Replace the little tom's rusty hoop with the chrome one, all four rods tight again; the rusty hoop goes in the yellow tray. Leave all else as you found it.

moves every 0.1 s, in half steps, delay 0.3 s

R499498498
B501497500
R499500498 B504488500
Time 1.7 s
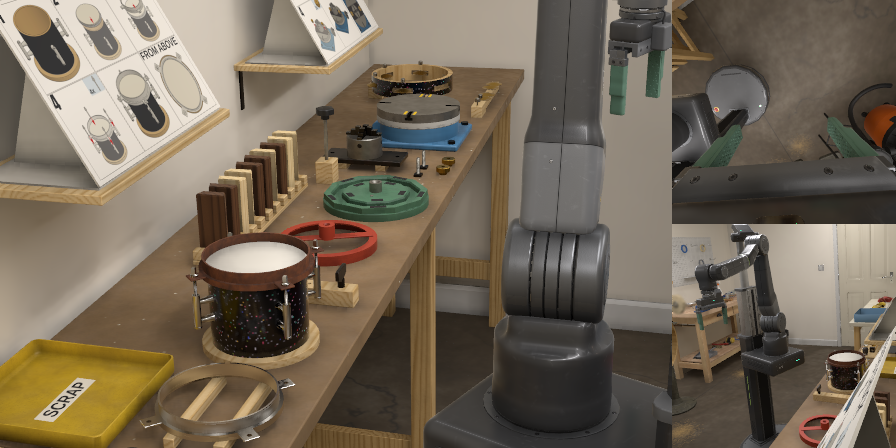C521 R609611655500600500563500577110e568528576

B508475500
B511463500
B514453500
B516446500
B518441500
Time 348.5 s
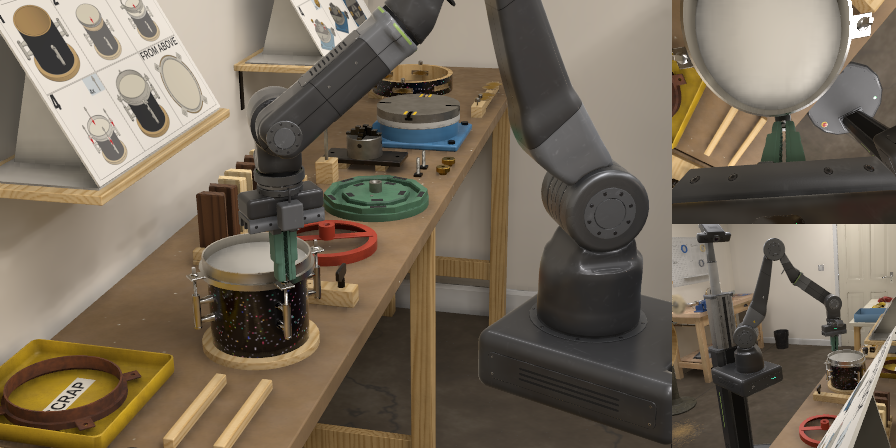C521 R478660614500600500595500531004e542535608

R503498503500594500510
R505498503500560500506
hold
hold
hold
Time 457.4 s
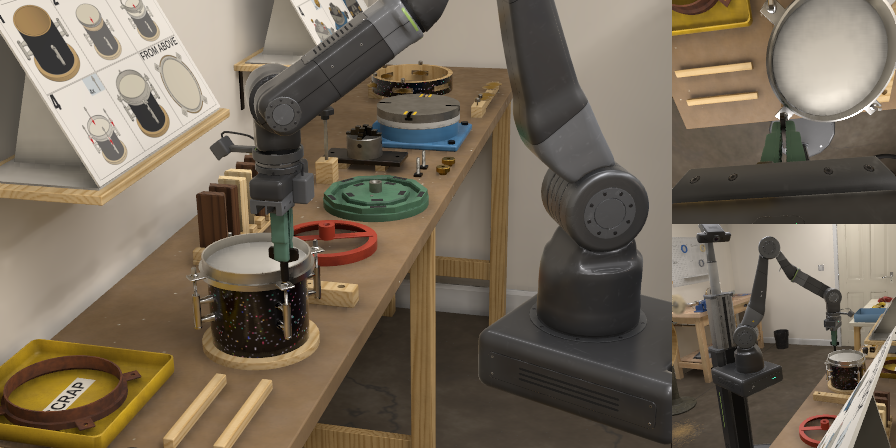C521 R478651614500600500531500595005e547532609

R501490502
R500482506498496501500
R488474529498486501500
R471472559500476500500
R457480582500472500500
R451490594500470500500
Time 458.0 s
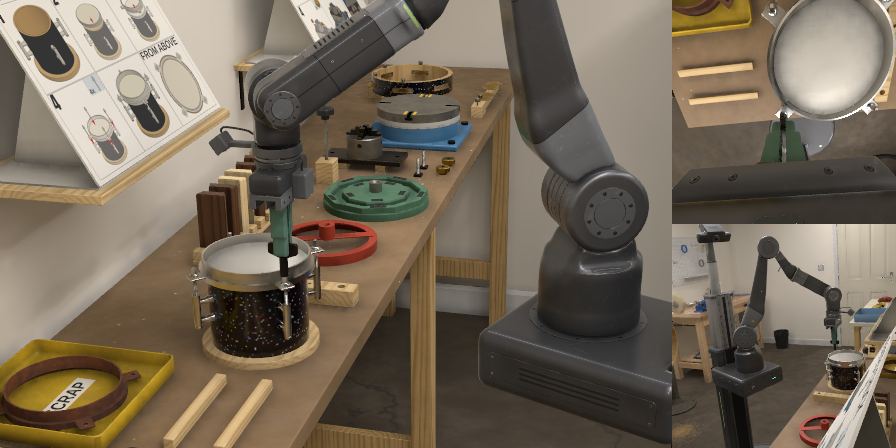C521 R477650615500600500530500595005e549532609

R450494598500468500500
R448494599501468502500
R448494597501470502500
R454496591503472500500
R463502574503476500500
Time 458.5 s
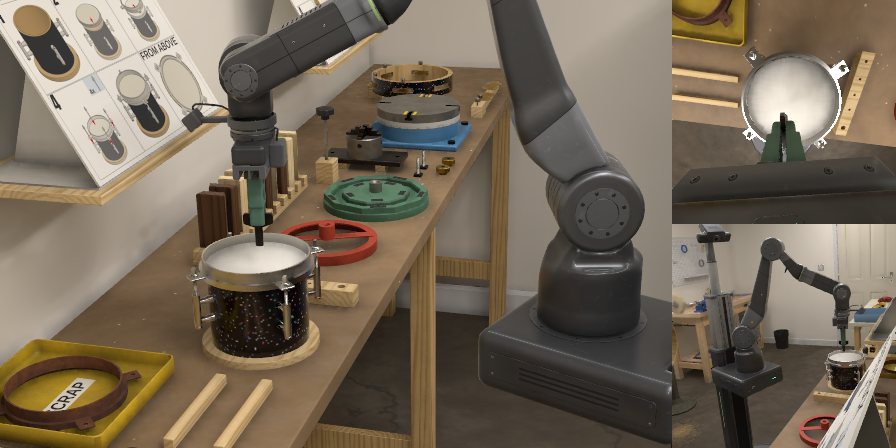C521 R466645636501600499504501600005e541535617

R473510555501482502500
R488514529501490502500
R498514510
R503512500500500500500
R502508499
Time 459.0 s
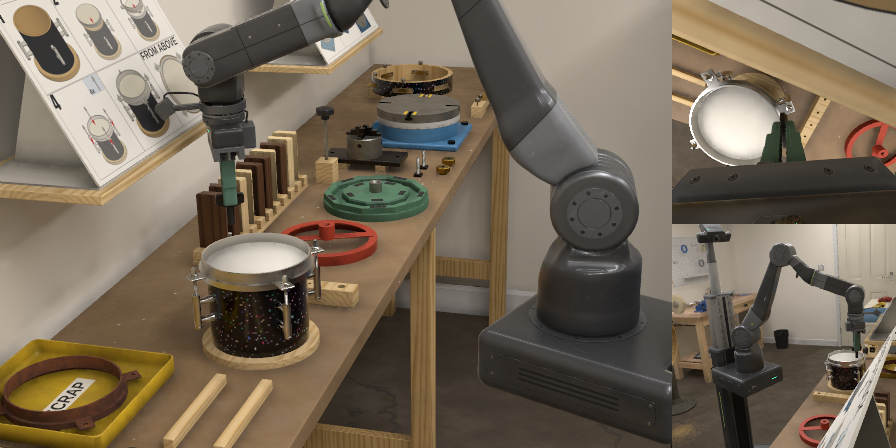C521 R455646657501600500481500598005e529542626

R502504499
hold
hold
R503498500
hold
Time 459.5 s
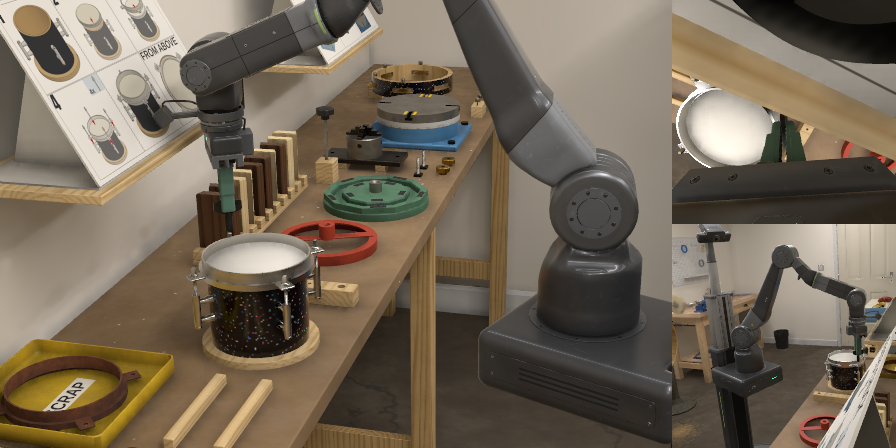C521 R454649659501600500479500598005e527543627

R503500500
R503502500501498502500
R503504500
R503504500
R503506500
R503508500
R503508500
